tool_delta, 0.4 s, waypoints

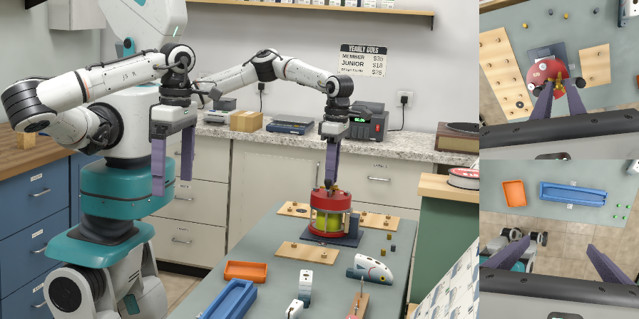R -119 383 1358, 0 100 0, -33 0 -94, 128. L 280 477 1809, 0 100 0, -37 0 -93, 27. Base. Camera 654, 1 23 97, 100 -5 0

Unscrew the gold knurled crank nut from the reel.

R500499499501500500500 L500500501500500500481 B500500500
